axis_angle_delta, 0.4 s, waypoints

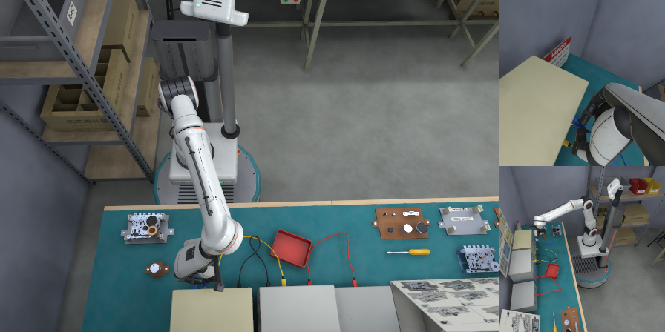R 621 98 129, 22 24 -95, 2 -97 -24, 0, tips 24 51 154, 26 78 157, 10 64 89, -14 61 79, -31 60 72. Base. Camera 731 223 1164, -44 1 -90, 1 100 1

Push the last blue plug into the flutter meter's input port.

position: 1.9 0.1 0.0; rotation: -0.09 -0.83 0.55 0.2; thumb: 0.4 1.8 -0.9; index: 0.4 -1.7 -1.0; middle: 0.0 0.0 0.0; ring: 0.0 0.0 0.0; little: 0.0 0.0 0.0
base: 0.0 0.0 0.0
